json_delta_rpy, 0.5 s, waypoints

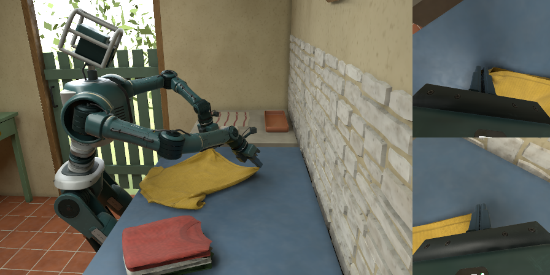R 685 -66 856, 62 23 -75, 51 -84 17, 0. L 512 182 859, 24 9 -97, 57 -82 7, 4. Base. Camera 409 -1421 1449, 4 95 -32, 100 -6 -4

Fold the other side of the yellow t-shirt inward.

{"right": {"position": {"x": 18.8, "y": 6.6, "z": -6.7}, "rotation": {"roll": 0.0, "pitch": -1.1, "yaw": 0.0}}, "left": {"position": {"x": 18.3, "y": 6.2, "z": -6.8}, "grip": 0.06}, "base": {"forward": 0.3, "left": 0.1, "turn_left": 0.0}}
